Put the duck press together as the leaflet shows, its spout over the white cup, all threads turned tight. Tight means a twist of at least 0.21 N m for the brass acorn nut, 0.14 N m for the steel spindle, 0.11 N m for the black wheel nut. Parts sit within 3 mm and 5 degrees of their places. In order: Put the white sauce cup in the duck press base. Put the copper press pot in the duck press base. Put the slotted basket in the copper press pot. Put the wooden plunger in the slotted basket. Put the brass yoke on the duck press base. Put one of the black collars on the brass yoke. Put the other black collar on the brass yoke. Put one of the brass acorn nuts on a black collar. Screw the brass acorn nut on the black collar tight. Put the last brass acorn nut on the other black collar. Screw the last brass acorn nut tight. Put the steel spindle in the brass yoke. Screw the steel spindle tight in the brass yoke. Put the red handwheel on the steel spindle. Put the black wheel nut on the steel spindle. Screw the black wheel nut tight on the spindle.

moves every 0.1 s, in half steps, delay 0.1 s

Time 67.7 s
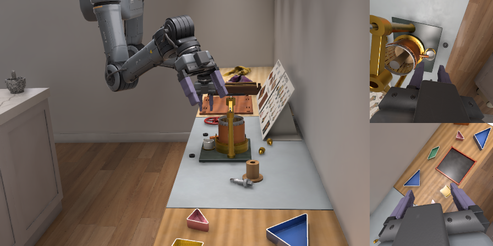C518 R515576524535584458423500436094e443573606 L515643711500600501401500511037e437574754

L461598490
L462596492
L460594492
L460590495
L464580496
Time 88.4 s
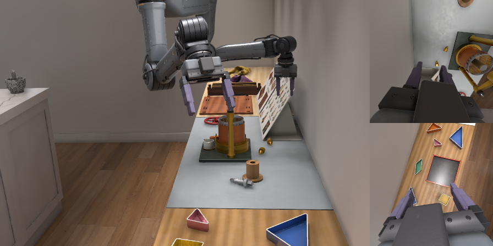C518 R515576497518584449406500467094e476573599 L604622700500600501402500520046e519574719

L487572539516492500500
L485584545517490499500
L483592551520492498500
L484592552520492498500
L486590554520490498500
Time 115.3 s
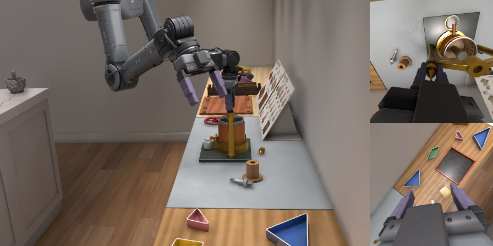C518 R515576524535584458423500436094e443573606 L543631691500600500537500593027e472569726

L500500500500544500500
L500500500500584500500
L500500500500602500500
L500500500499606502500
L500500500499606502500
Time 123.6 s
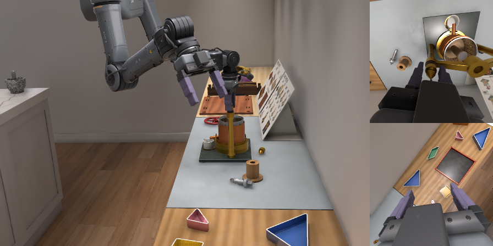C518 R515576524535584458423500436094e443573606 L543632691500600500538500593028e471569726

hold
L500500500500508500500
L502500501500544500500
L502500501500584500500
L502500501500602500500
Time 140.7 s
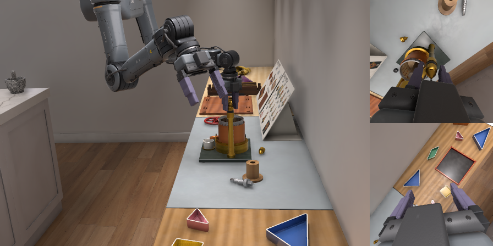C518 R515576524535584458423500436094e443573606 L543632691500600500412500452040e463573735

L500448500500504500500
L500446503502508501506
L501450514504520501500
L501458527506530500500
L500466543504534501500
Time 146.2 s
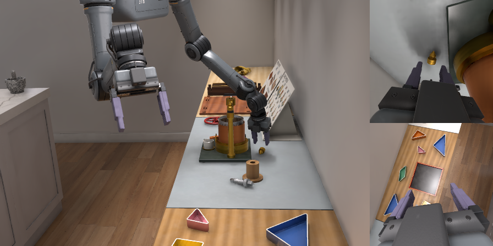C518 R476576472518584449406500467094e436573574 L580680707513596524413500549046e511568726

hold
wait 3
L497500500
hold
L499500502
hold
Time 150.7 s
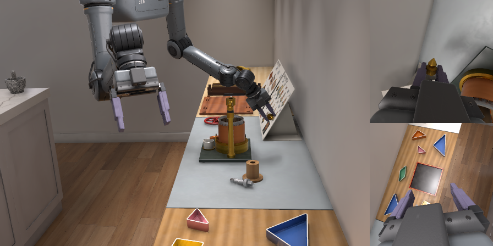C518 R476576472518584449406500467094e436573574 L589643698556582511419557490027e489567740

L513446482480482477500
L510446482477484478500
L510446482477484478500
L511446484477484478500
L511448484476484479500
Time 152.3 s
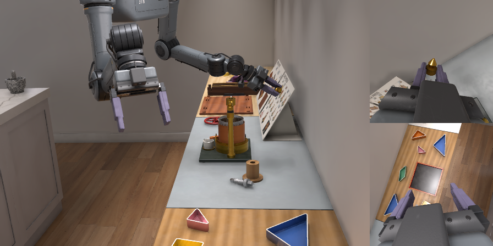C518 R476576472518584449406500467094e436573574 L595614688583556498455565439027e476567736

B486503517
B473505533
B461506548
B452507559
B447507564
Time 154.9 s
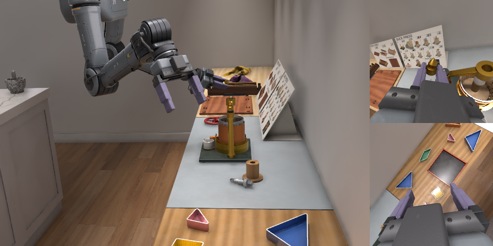C518 R500576510534584458423500437094e428573592 L545618748591534522505545411027e412571749

L515514486474496475500
L515514486474498475500
L513516490475500476500
L512516492475500476500
L508516491475500476500
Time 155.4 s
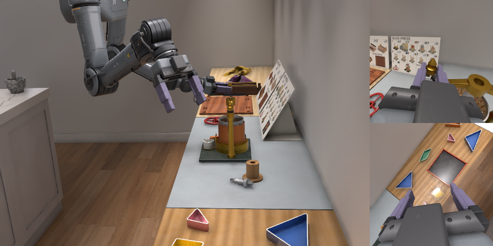C518 R500576510534584458423500437094e428573592 L549622745597516518515520403027e417573742

L505516491479502479500
L503514497485502484500
L503508500489502491500
L500504500494502495500
L500502500497500497500
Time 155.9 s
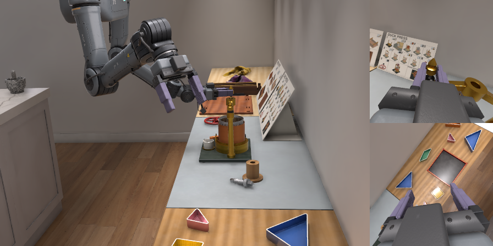C518 R500576510534584458423500437094e428573592 L550625743599504515515501401027e421574739

L500502500498500499500
hold
hold
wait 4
L503500500
hold
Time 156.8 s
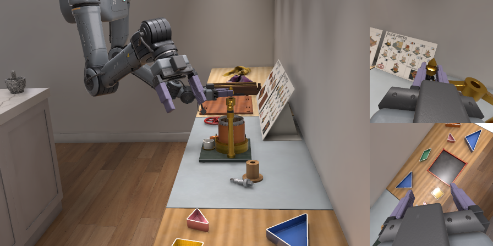C518 R500576510534584458423500437094e428573592 L550626743599503515515500401027e421574739

hold
hold
hold
L500502500498500499500
L500504500
L500506500
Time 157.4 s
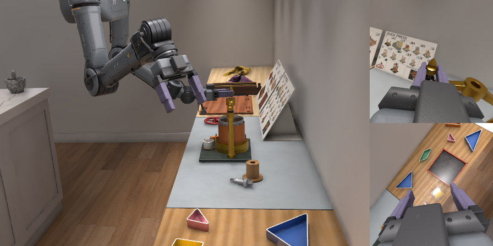C518 R500576510534584458423500437094e428573592 L550626743599503515515500401027e422574739

L500506500
L500506500
L500508500
L500508500
L500508500500500500513
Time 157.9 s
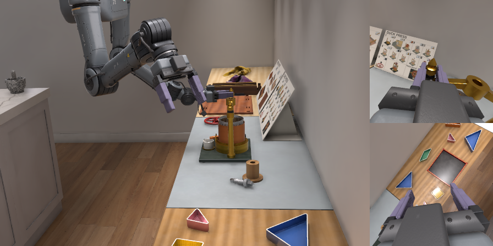C518 R500576510534584458423500437094e428573592 L550628743599503515515500401027e423574738

hold
hold
L500500500500500500500
hold
hold
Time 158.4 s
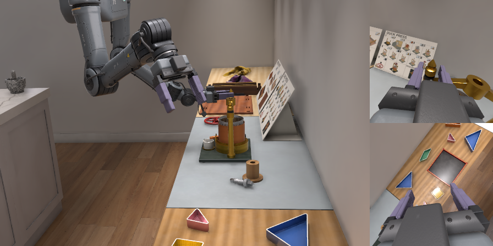C518 R500576510534584458423500437094e428573592 L550628743599502515515500401040e423575738

hold
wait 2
L500500500458500493500
L501500498418498488500
L501500498404498486500
L500498500404498486500
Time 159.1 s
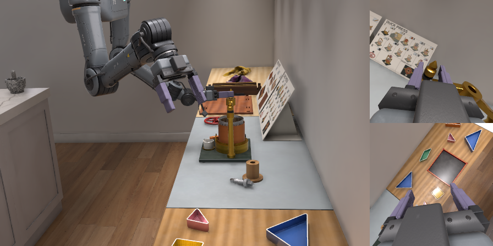C518 R500576510535584458423500437094e428573592 L550628743599502515514460409040e422575733

L500500497404498486500
L502502489402500485500
L503506484400500485500
L505508478397502485500
L508510470394502485500
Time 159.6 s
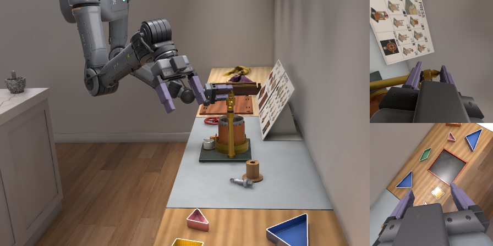C518 R500577511535584458423500436094e428573593 L550626748598501517506404474048e422574724

L508506460394504483500
L509498452392504481500
L506494453392506481500e508496475
L505494470395504481500e501498493
L506492471402504482500e501498496
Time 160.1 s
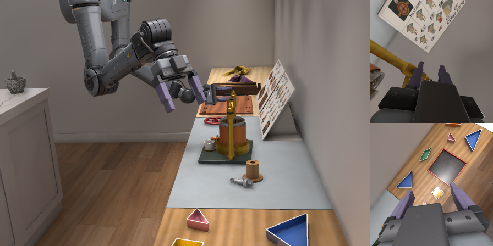C518 R499577511534584458423500437094e428573592 L551628747598503517492422562040e426574718

L507490474438504486500
L508482475475506489500
hold
L503498487
L503498487498504499461
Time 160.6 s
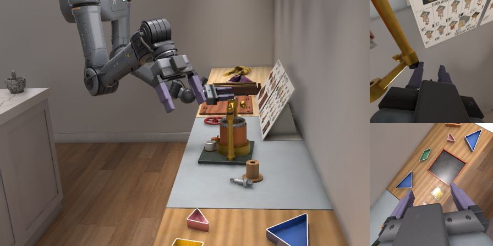C518 R499577510534584458423500437094e428573592 L551627745599502517487450585039e426573716

hold
hold
hold
hold
hold
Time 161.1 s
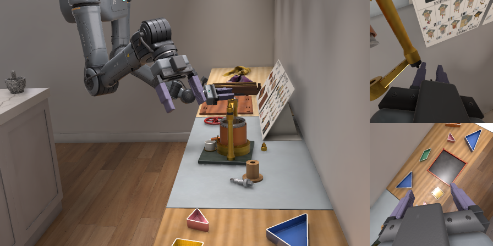C518 R500576510534584458423500437094e428573592 L551627743599502515488451586014e426573716

hold
hold
hold
L500500500527502505500
L502500501569502512500
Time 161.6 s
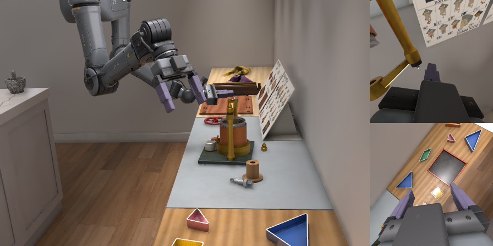C518 R500576510534584458423500437094e428573593 L551627743599502515489443582000e426574718

L502500501593502514500
L500500500600502515500
L498502499600502515500
L500500500600502515500
L500500500602502516500
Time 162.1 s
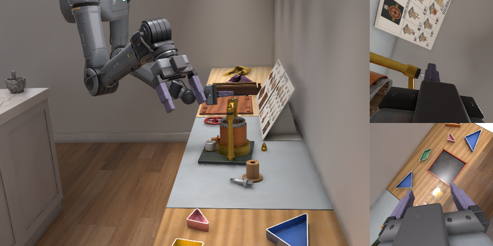C518 R500576510534584458423500437094e428573593 L551627743599502515502400502000e423574726

L500500500600502515500
L500500500600502515500
L500500500600502515500
L500500500600502515500e503500542
L500500500599502516500
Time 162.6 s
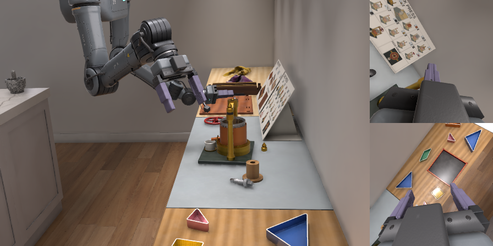C518 R500576510534584458423500437094e428573592 L551627743599502515513443419000e423575736

L502500501599502516500
L500500500600502515500
L500500500602502516500
L500500500602502516500
L500500500600502515500
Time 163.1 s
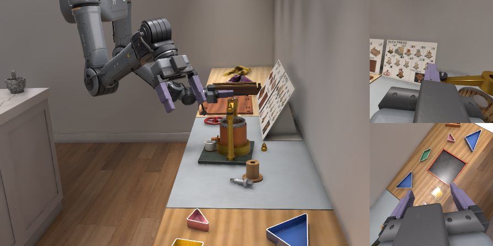C518 R500576510534584458423500437094e428573592 L551627743599502515513527405000e426574744

L500500500600502515500
L503500500600502515500
L502500501600502515500
L500500500600502515500
L500500500600502515500
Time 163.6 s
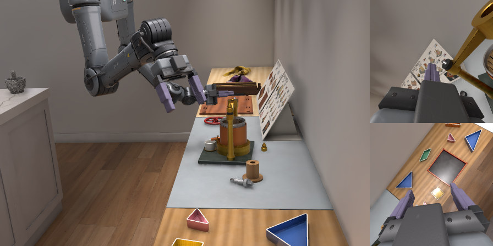C518 R500576510534584458423500437094e428573592 L551627744599502515501598478000e432573752

L500500500600502515500
L502498501600502515500
L500500500602502516500
L501500498602502516500
L501500498600502515500
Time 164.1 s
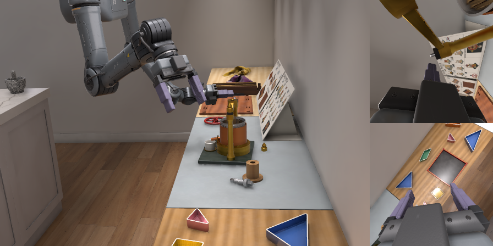C518 R500576510534584458423500437094e428573592 L551627744599502515488572569000e438571758

L500500500600502515500
L500500500600502515500
L500500500600504515500
L500500500600502515500
L502500501600502515540
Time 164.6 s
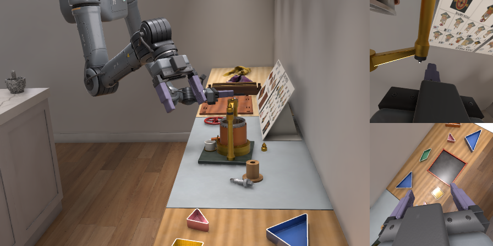C518 R500576510534584458423500437094e428573592 L551627744599502515486483597000e445569760

L501500498575502511500
L500500500533500505500
L500500500507500501500
hold
hold
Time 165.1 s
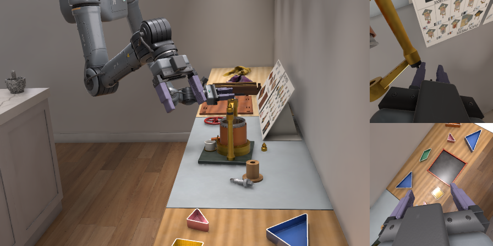C518 R500576510534584458423500437094e428573592 L551627744599501515488450586036e447569761

hold
hold
hold
L500502497454500495500
L501502496411498487500e487502497
L502500491395498484500
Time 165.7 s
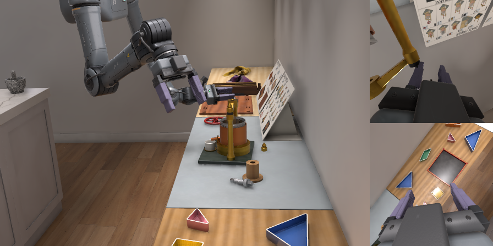C518 R500577510534584458423500437094e428573592 L551627745599502515486471595039e445569761

L503498487394500483500
L507492482392500481500
L501498498394498483500
L499500504395498484500
L500500500397498485500
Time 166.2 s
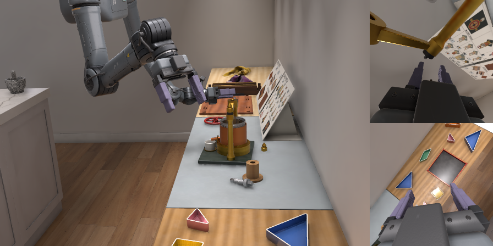C518 R500576510534584458423500437094e428573592 L552627743599502515487558581040e441570758

L501498498398498484500
L500498500397498482500
L502500501397498485500
L502500501397498485500
L500498500397498485500
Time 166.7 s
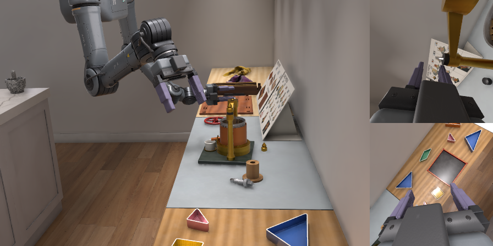C518 R500576510535584458423500437094e428573592 L552627744599502515500599485040e433573752

L501500496397498485500
L502498489397500482500
L504494483395500481500
L500500497397498485500
L501498496395500484500
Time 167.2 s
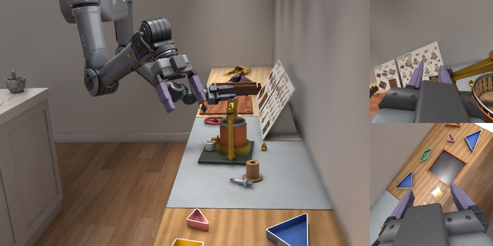C518 R500576510535584458423500437094e428573592 L553627744599502515512551415039e428574746

L503498490394500483500
L503498490395498484500e492502469
L500500500397498485500
L500500503398498484500
L502500501398498484500
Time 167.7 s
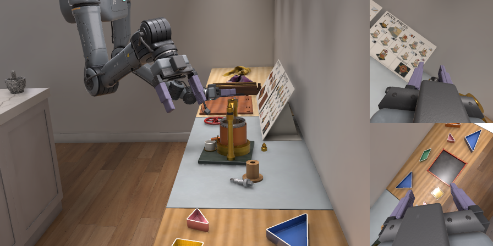C518 R500577510534584458423500437094e428573592 L553626744599502515513445417040e424575736

L501498498397498485500
L503498500397498485500
L500500500398498484500
L503500500398498484500
L502500501397498485500
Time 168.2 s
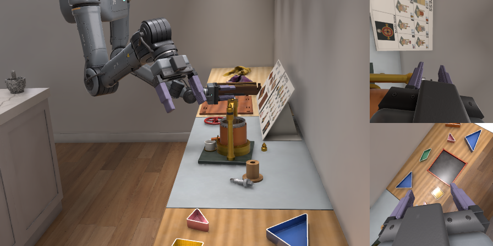C518 R500576510535584458423500437094e428573592 L553626744599502515503400492040e424575727

L502498501398498484500
L504496493397498482500
L506496487397498482500e513496469
L503500497397498485500e507498485
L502500501397500485500e504500495
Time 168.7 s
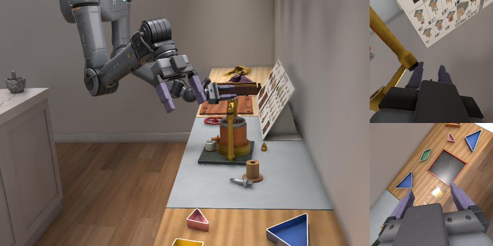C518 R500576510535584458423500437094e428573592 L554626744599502515488447584040e427574717

L501500498404498486500e503500497
L500500500440498490500
hold
L500500500
hold
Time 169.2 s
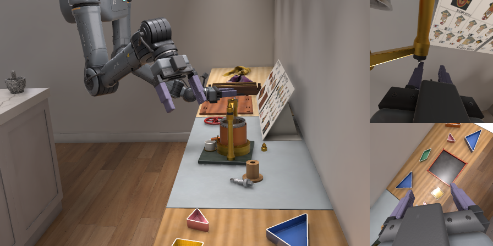C518 R500576510534584458423500437094e428573592 L554626744599502515485501599040e428574716

L500500500500500500460
hold
hold
hold
hold
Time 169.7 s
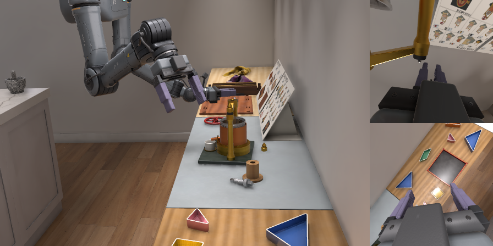C518 R500576510534584458423500437094e428573592 L554626744599502515485501599013e428574716

hold
L500500500507500501500
L500500500544500507500
L500500500583502513500
L500500500600502515500
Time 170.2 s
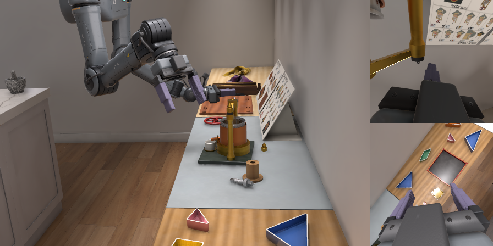C518 R500576510534584458423500437094e428573592 L554626743599502515487468594000e426574719

L502500501603502515500e487504539
L500500500602502516500
L499500502602502516500
L500500500603502515500
L501500498603502515500
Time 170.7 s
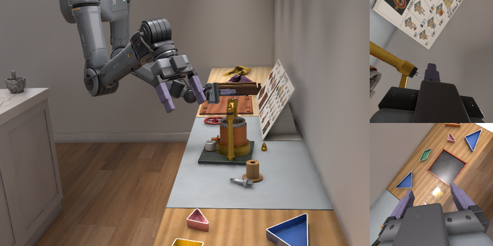C518 R500576510534584458423500437094e428573592 L554626744599502515498403524000e424575729

L500500500602502516500
L500500500602502516500
L500500500602502516500e508498543
L500500500602502516500
L500500503603502518500
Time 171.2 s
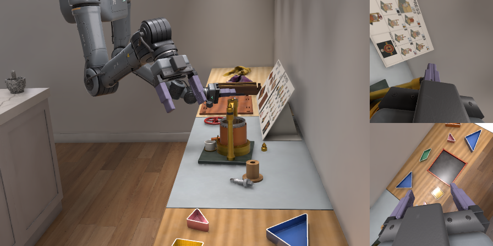C518 R500576510534584458423500437094e428573592 L554626744599502515512427432000e425574740

L500500500602502516500
L501500498603502515500
L501500498603502515500
L502500501602502516500
L500500500602502516500
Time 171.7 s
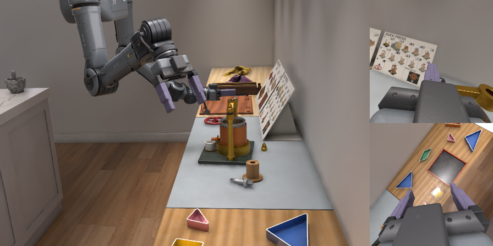C518 R500576510534584458423500437094e428573592 L554626744599502515514519403000e430573748

L500500500602502516500
L500500500603502515500
L502500501603502515500
L502498501602502516500
L500500500603502518500
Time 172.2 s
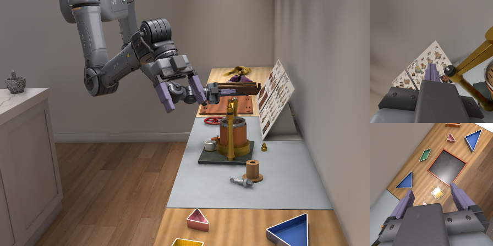C518 R500576510534584458423500437094e428573592 L554626744599502515505589454000e435572754

L500500500603502515500e531490522
L501500498603502515500
L502498501602502516500
L500500500602502516500
L500502500603502515500
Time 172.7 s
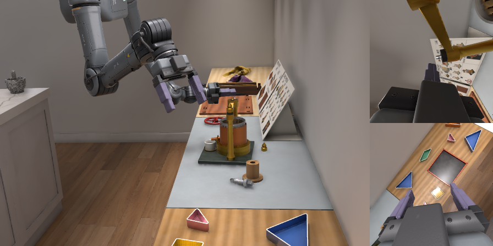C518 R500576510534584458423500437094e428573592 L554626744599502515490582557000e443569760

L501500498603502515500
L501500498603502518500
L500500500603502518500
L502498501603504515500
L500500500603504515500
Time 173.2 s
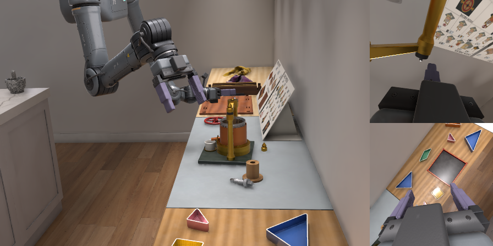C518 R500576510534584458423500437094e428573592 L554626744599502515485505599000e448568762

L500500500595502515540
L500500500557500510500
L502500501520500501500
hold
hold
